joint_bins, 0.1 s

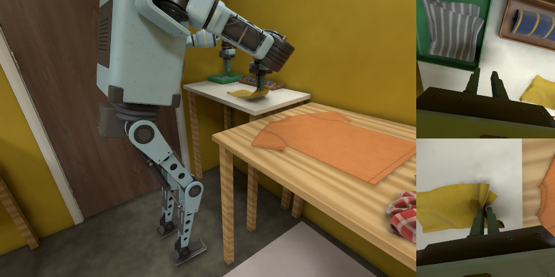R joints 73 24 -67 90 58 -98 59, 489 -125 859, 0 -3 -100, -2 -100 3, 8. L joints 78 29 -54 68 59 -97 27, 590 271 898, 0 0 -100, -2 -100 0, 26. Torso joints 476. Base. Camera -293 -889 1127, 46 77 -44, 84 -54 -6

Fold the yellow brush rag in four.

129 126 128 128 128 126 129 14 128 128 128 128 128 128 128 59 128 128 128 128
